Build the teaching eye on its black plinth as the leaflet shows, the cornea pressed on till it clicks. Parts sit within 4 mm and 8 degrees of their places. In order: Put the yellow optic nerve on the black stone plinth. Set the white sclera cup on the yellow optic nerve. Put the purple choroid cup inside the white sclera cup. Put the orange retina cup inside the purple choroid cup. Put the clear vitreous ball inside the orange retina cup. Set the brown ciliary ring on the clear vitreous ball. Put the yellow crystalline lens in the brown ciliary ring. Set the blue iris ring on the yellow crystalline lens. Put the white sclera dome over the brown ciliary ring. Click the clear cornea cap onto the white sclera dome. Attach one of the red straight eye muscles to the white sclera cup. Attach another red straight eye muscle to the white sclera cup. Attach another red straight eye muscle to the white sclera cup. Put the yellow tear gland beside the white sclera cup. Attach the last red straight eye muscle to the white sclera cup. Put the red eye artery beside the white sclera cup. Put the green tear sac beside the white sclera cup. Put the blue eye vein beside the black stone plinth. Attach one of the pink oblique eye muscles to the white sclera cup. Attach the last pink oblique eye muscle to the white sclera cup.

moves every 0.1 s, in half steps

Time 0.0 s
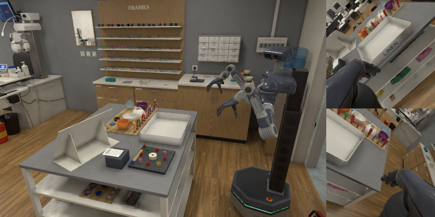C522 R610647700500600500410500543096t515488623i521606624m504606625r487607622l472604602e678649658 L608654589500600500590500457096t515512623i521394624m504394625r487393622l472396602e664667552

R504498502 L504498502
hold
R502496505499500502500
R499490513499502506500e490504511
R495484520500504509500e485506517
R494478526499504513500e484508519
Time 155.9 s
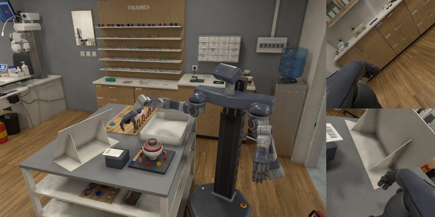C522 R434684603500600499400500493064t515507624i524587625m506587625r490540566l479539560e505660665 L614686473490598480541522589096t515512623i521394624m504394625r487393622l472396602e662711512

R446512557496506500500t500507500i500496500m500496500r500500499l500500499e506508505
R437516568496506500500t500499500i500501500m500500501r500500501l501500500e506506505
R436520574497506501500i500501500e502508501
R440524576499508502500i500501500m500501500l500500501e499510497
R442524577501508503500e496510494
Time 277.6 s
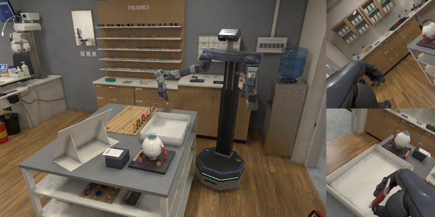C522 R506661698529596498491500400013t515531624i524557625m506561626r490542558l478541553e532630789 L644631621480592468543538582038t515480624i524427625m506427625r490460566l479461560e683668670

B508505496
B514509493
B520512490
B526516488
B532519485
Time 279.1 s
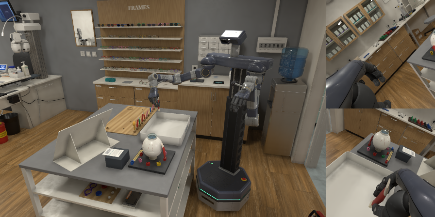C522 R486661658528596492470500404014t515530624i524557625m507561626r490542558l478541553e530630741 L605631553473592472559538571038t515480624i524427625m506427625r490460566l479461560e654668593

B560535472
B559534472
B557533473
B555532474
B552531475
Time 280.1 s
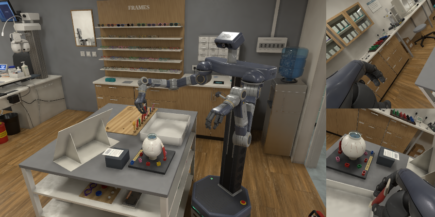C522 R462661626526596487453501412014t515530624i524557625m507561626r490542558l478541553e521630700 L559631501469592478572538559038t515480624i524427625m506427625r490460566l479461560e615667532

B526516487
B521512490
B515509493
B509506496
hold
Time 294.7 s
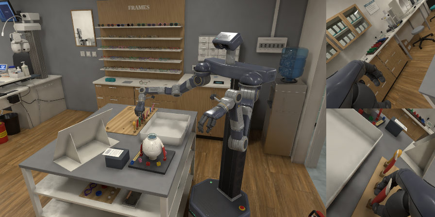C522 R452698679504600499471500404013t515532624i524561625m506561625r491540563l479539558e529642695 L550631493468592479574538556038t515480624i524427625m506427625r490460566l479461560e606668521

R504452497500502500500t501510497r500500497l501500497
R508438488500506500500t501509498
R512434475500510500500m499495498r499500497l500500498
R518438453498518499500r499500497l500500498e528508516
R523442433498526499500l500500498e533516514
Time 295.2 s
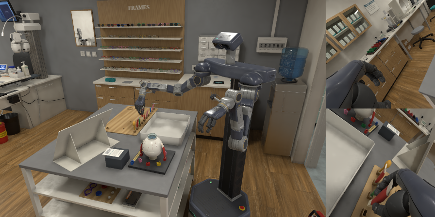C522 R453683673504600498463500407013t515532624i524561625m506559625r490540559l479539554e533642699 L550631493468592479574538556038t515480624i524427625m506427625r490460566l479461560e606668521

R527450420500532500500m500497499r500501498l500501498e535524506
R531458413498536499500i499495499e529528499
R530464410498536499500r500501499l500501499e523526493
R530470410498536499500r500501499l500501499e514522489
R530476410498536499500e506520487
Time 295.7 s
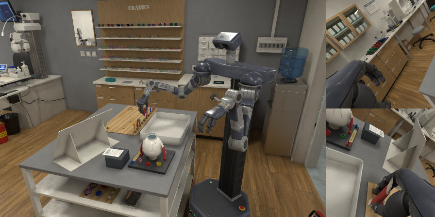C522 R460672650503600497436500423012t515533624i524562626m506559625r490541557l478541552e541649698 L550631492468592479574538556038t515480624i524427625m506427625r490460566l479461560e606667521

R530480410498536499500
R530482410498536499500r500501499l500501499
R530484410498536499500
R529488412498538499500
R529492412500538500500
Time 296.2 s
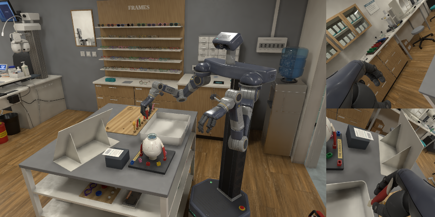C522 R468668625502600495413499450012t515533624i524562626m506559625r490542556l478542551e537653691 L550631492468592479574538556038t515480624i524427625m506427625r490460566l479461560e606668521

R530494410500536500500e453502455
R530496410498536499500e448498446
R529500412498536499500e445498434
R531504413500536500500e444498422
R531508411500538500500e446496412
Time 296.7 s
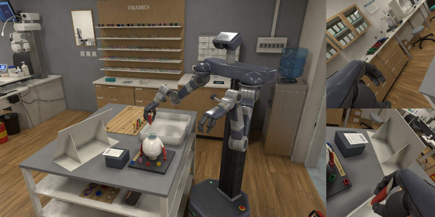C522 R475668601501600494402500482012t515533624i524562626m506559625r490542556l478542551e523653675 L550631492468592479574538556038t515480624i524427625m506427625r490460566l479461560e606668521

R530512410499538502500e453496404
R529518412497536501500e463496400
R528524414498536499500e474496397
R527532415500534500500e486496398
R526540422500532500500e498500406
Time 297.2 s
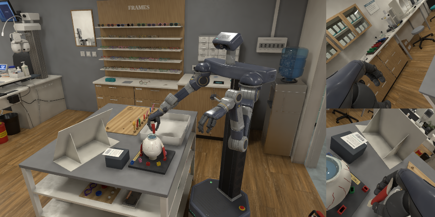C522 R483674576498600494401500516012t515533624i524562626m506559625r490542556l478542551e514652648 L550631492468592479573538556038t515480624i524427625m506427625r490460566l479461560e606668521

R523550438498526499500e508506428
R517556455498518499500e515510450
R510552474499512502500e516510472
R505544489
R502524496
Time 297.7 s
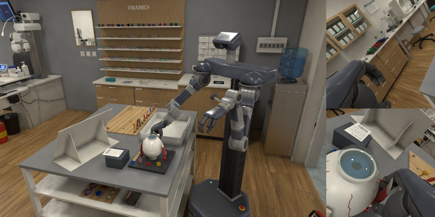C522 R486688565497600494405499532012t515533624i524562626m506559625r490542556l478542551e518655636 L550631492468592479573538556038t515480624i524427625m506427625r490460566l479461560e606667521

R502508501
hold
hold
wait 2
R501498503500502500500
R500498504
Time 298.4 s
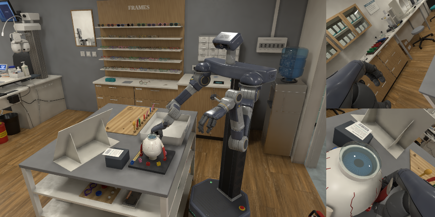C522 R486689565497600493405499532012t515533624i524562626m506559625r490542556l478542551e518655636 L550631492468592479574538556038t515480624i524427625m506427625r490460566l479461560e606668521

hold
hold
hold
R504500502502500501500
R506502501505500503500
R507502499508502506500
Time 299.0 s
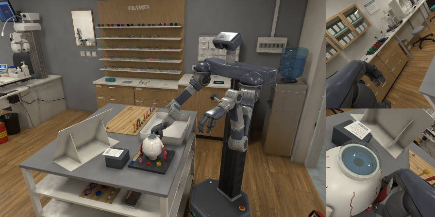C522 R486689565496600495405498533012t515533624i524562626m506559625r490542556l478542551e518655636 L550631492468592479574538556038t515480624i524427625m506427625r490460566l479461560e606668521

R508502497510502507500
R507502499506502505500
R504504500
R501506503
R501504503
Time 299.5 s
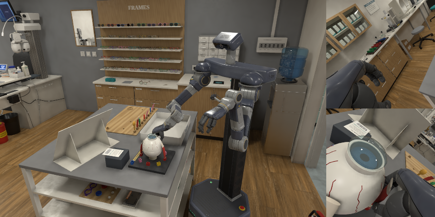C522 R487691565493600500406493534012t515533624i524562626m506559625r490542556l478542551e518655633 L550631492468592479574538556038t515480624i524427625m506427625r490460566l479461560e606668521

R501504503
R502504501
R502506501
R502508501
R501510503
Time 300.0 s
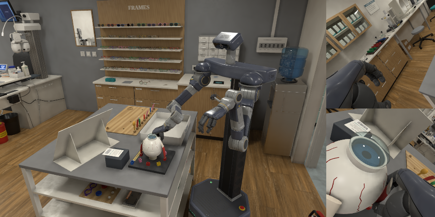C522 R487693565493600500406493534012t515533624i524562626m506559625r490542556l478542551e519656633 L550631492468592479574538556038t515480624i524427625m506427625r490460566l479461560e606668521

R501510503
R501508503
R502508501
R502510501
hold
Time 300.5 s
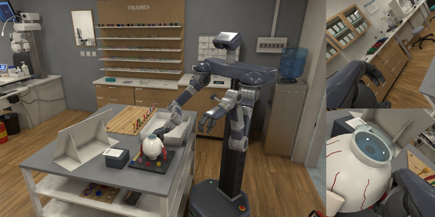C522 R487695565493600500406493534012t515534624i524562626m506559625r490542556l478542551e520657633 L550631492468592479574538556038t515480624i524427625m506427625r490460566l479461560e606668521

hold
Rt501507498i499495498r499501500
R501504503t500499499i499502499m501505500r500499502l501499502
Rt500486500i500513500m501515501r500499503l501497504
R501498503t500479500i500516500m500520501r500499506l500499505
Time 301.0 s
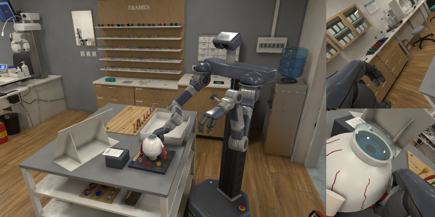C522 R487696565493600500406493534019t515531624i524566625m506564625r490541558l479541553e520657634 L550631492468592479574538556038t515480624i524427625m506427625r490460566l479461560e606668521

R504474502t500480501i500517500m500519501r500499505l500499504
R505454503t500489500e483482494
R501452507500496500500m500504500r500500502l500500502
R494460517500492500500r500500502
R483472532501482498500r500500502l500500502
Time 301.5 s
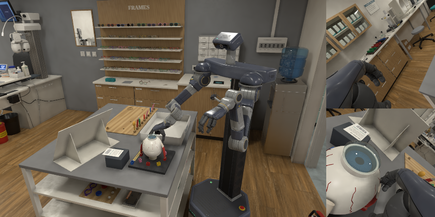C522 R487687566493600500405493531055t515512624i524582625m506582626r490541563l478540557e517654635 L550631492468592479573538556038t515480624i524427625m506427625r490460566l479461560e606668521

R474484545501472498500r500500502
R467490555499468497500r500500502
R463490560499464497500l501500501e503502590
R462492562499462497500e507498592
R462494562499464497500l501499501e515496589
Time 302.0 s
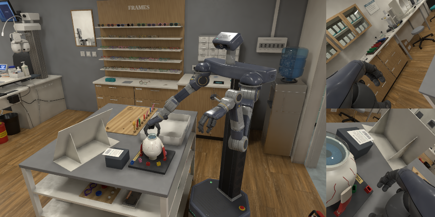C522 R478683580495600498400495500056t515511624i524583625m506582626r490541566l479540559e517655657 L550631492468592479574538556038t515480624i524427625m506427625r490460566l479461560e606668521

R462494562501464498500e520494583
R463494560500462500500e522490579
R463494560498462499500
R460496561499464497500
R460498561499464497500
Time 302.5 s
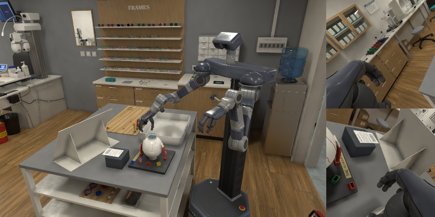C522 R467682597498600497406497466056t515511624i524583625m506582626r490541566l479539560e523652678 L550631492468592479574538556038t515480624i524427625m506427625r490460566l479461560e606668521

R463496560499462497500
R463496560499462497500e506468547
R462498562501462498500
R462498562501462498500
R461496559499464497500
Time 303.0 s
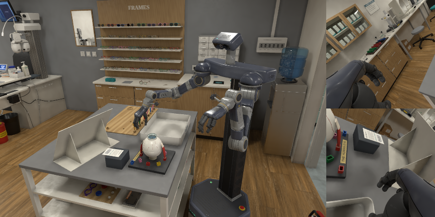C522 R457682612502600497422499438056t515511624i524583625m506582626r490541566l479539560e526645690 L550631492468592479574538556038t515480624i524427625m506427625r490460566l479461560e606668521

R461496559499464497500
R463498558499462497500
R464498558498462499500
R464498558500462500500
R464498556500462500500e462466482
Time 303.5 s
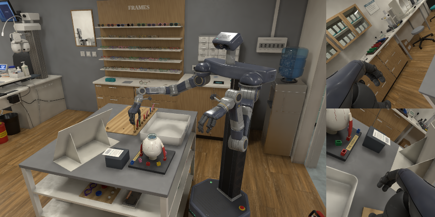C522 R445682630505600497451500413056t515511624i524583625m506582626r490541566l479539560e521639689 L550631493468592479574538556038t515480624i524427625m506427625r490460566l479461560e606668521

R466498553501466498500
R473496543500472500500
R484498530500480500500
R493498514500490500500
R500498504
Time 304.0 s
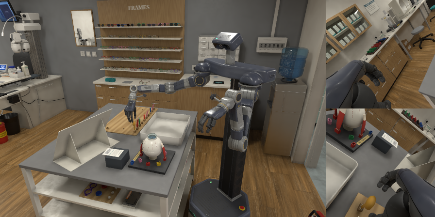C522 R438682639507600498472500404056t515511624i524583625m506582626r490541566l479539560e513632684 L550631493468592479574538556038t515480624i524427625m506427625r490460566l479461560e606668521

hold
hold
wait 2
R504498497
hold
hold
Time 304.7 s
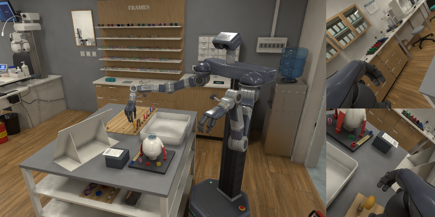C522 R438682639507600498472500404056t515511624i524583625m506582626r490541566l479539560e513632684 L550631493468592479574538556038t515480624i524427625m506427625r490460566l479461560e606668521

hold
R505516498t500505500i500495500m500495500
R508532497
R508536497t500505500i500495500m500495500
R507530499t500504500i500495500m500494500
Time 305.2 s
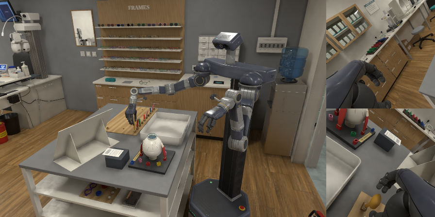C522 R439688639507600498472500404046t515516624i524577625m506577626r490541566l479539560e514635683 L550631493468592479574538556038t515480624i524427625m506427625r490460566l479461560e606668521

R504516500t500504500i500495500m500495500
R503504499t500504500i500495500m500494500
Rt500504500i500495500m500494500
Rt500504500i500495500m500494500
Rt500504500i500495500m500494500
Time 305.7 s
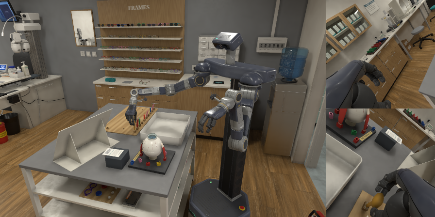C522 R439690639507600498472500404031t515522624i524569625m506567626r490541566l479539560e515636683 L550631493468592479574538556038t515480624i524427625m506427625r490460566l479461560e606668521

Rt500504500i500495500m500494500
Rt499500500i500495500m500497500
Ri500495500m500500499
Rt500505499i499499500m500497499
Rt501512498i499498499m500495498r500500498l500500498
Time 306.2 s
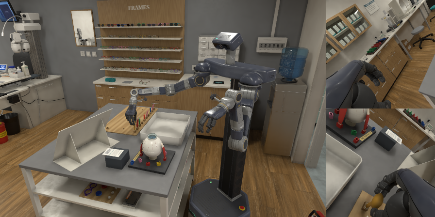C522 R439690639507600498472500404028t515522625i524565626m506565625r490541566l479539560e515636683 L550631493468592479574538556038t515480624i524427625m506427625r490460566l479461560e606668521

Rt501513498r500500497
Rt501511498i499497499l501500497
R504494500t501509498r500500497
R504476500t500508498r500500497l501501497
R504456500t500507498r500500497
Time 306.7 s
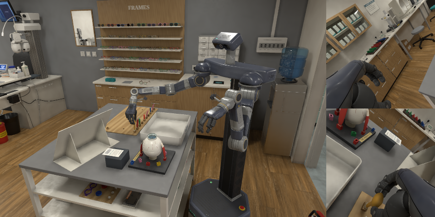C522 R439687639507600498472500404026t516524624i523566626m506565626r490540561l479539555e515636683 L550631493468592479574538556038t515480624i524427625m506427625r490460566l479461560e606668521

R513440495502506501500t500507499i500497499r500500497l500500498e507480523
R526434488501512503500t500506499m500496499l500500498e519486535
R543430479498520504500r500501498l500501498e536500546
R559430473496526505500l500501499e546508548
R568434468496530505500e549508546
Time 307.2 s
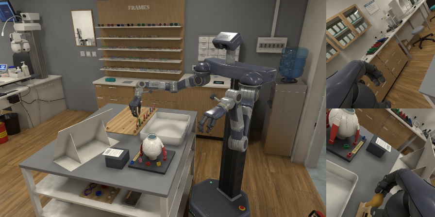C522 R449669634503600496456498410027t515523624i524566625m506565626r490541558l479540553e522634694 L550631493468592479574538556038t515480624i524427625m506427625r490460566l479461560e606668521

R572438466497532505500t500508498r499501500e545504539
R573444464497532505500m500495498r499501499l500501500e538502531
R574446462497534505500l500501499e530500525
R574450462497534505500e522496519
R573450464496534505500e514492513
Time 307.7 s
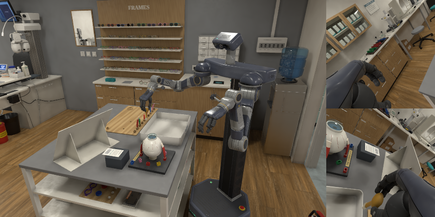C522 R468654624495600494430492429026t516524624i524566625m506565626r490542558l478541552e533635703 L550631492468592479574538556038t515480624i524427625m506427625r490460566l479461560e606668521

R572452466496532505500e501488507
R572456466497532505500
R568458464497532505500
R562462468497530505500
R550472475496524503500
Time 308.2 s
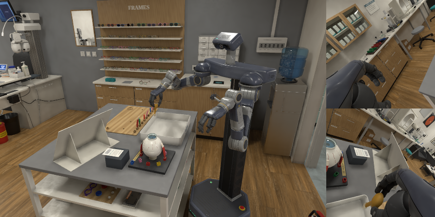C522 R486643615487599494413486452026t516524624i524566625m506565626r490542558l478541552e529630702 L550631492468592479574538556038t515480624i524427625m506427625r490460566l479461560e606668521

R537480482497516501500
R520488492499508502500
hold
hold
R504500502501500498500
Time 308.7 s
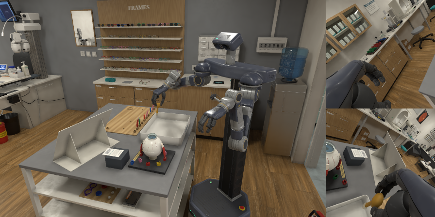C522 R489641614486599494411485457026t516524624i524566625m506565626r490542558l478541552e525628700 L550631492468592479574538556038t515480624i524427625m506427625r490460566l479461560e606668521

hold
R503498499
hold
B500501497
B500502491
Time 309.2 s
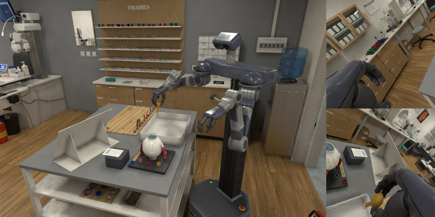C522 R489641614487599494410485458026t516524624i524566625m506565626r490542558l478541552e524628700 L549631493468592479574538555038t515480624i524427625m506427625r490460566l479461560e606668521

B500504484
B500505478
B500506472
B500508466
B500510460
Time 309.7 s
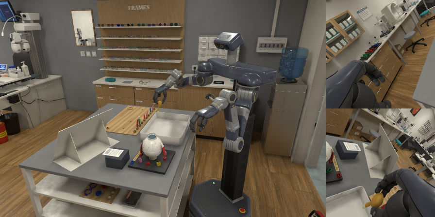C522 R492641625486599495407485467026t516524624i524566625m506565626r490542558l478541552e535628705 L539631497466592483579538547038t515480624i524427625m506427625r490460566l479461560e599668520

B500511455
B500512449
B500513444
B500514439
B501515435
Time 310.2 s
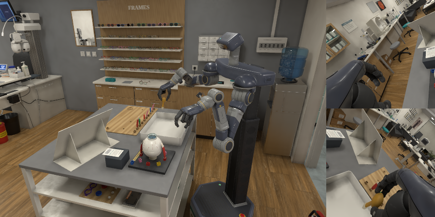C522 R501641644486599498402485488026t516524624i524566625m506565626r490542558l478541552e558628714 L520631510463592490587538530038t515480624i524427625m506427625r490460566l479461560e584668519

B501516432
B501517428
B500518425
B500518422
B501518420
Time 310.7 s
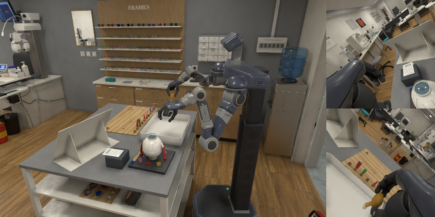C522 R518641667486599503402485516026t516524624i524566625m506565626r490542558l478541552e593628717 L499631532462592501592538504038t515480624i524427625m506427625r490460566l479461560e564668523

B501519418
B501520417
B501520416
B501520416
B501520416
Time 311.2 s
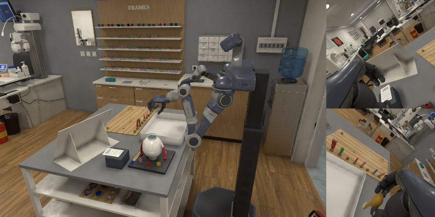C522 R545641685487599507412485546026t516524624i524566625m506565626r490542558l478541552e631628710 L484631563464592513589538475038t515480624i524427625m506427625r490460566l479461560e543668534

B501519417
B501519418
B501519420
B501518422
B500517425
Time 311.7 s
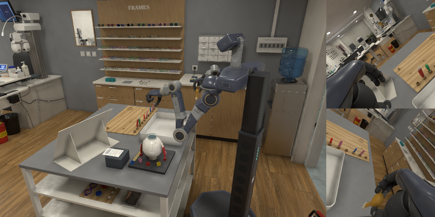C522 R575641694490599511431485570026t516524624i524566625m506565626r490542558l478541552e665628691 L480631597470592523577538449038t515480624i524427625m506427625r490460566l479461560e527668551

B500517428
B501516432
B501515436
B500514440
B500513445
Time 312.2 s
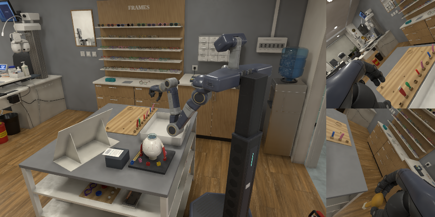C522 R600641694493599513450485585026t516524624i524566625m506565626r490542558l478541552e687628668 L484631623477592530562538431038t515480624i524427625m506427625r490460566l479461560e518668568

B500512450
B500510455
B500509460
B500508467
B500507473
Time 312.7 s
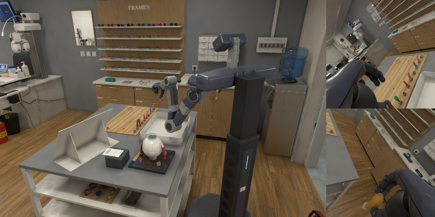C522 R615641691495599514464485592026t516524624i524566625m506565626r490542558l478541552e698628651 L490631639481592533551538423038t515480624i524427625m506427625r490460566l479461560e515668580

B500505479
B500503485
B500502492
hold
hold
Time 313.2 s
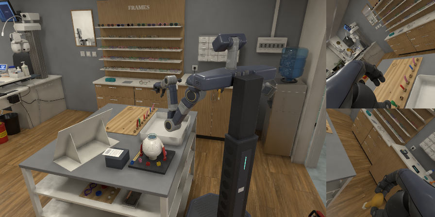C522 R619641690495599514467485593026t516524624i524566625m506565626r490542558l478541552e700628645 L492631642483592534548538421038t515480624i524427625m506427625r490460566l479461560e514668584

hold
L483508507493504502500t500503500i500496500m500496500
L467518516487508502500
L449526525480514502500
L437536529474518502500
